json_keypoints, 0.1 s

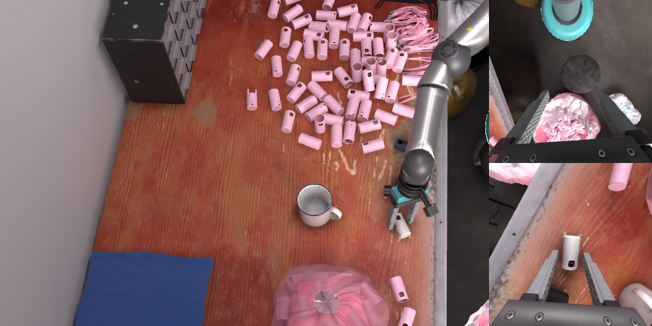R 526 -465 23, 20 -11 -97, 44 -88 19, 44. L 339 -8 231, 0 0 -100, 0 100 0, 80. Camera 1262 -553 1720, -45 -17 -88, -13 98 -12
{"right": {"points": [501.6, -452.8, 139.9, 511.5, -437.4, 17.0, 539.8, -493.5, 29.0]}, "left": {"points": [339.2, -8.3, 351.3, 339.1, 41.7, 231.3, 339.1, -58.3, 231.3]}}

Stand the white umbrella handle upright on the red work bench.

{"right": {"points": [501.6, -452.8, 133.9, 511.5, -437.5, 11.1, 539.8, -493.6, 23.1]}}
